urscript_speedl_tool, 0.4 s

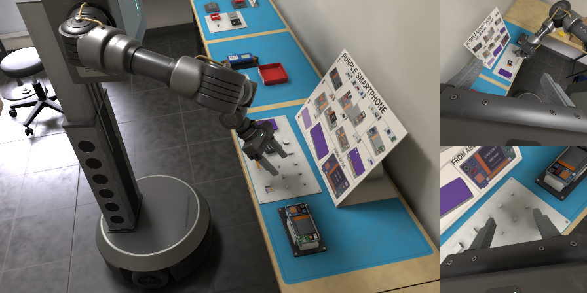R 115 894 850, 62 73 -30, -43 -1 -90, 71. L -48 355 1234, 37 66 -65, -89 6 -44, 110. Base. Camera 958, -5 69 72, 100 7 0

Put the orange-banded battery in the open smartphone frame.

speedl(in_tool([-0.048, -0.098, -0.040, 0.50, 0.00, -0.52]), a=5) # right
rq_move(90) # right
speedl(in_tool([0.000, 0.000, 0.000, 0.00, 0.00, 0.00]), a=5) # left
rq_move(0) # left
set_base([0.000, 0.000, 0.000])
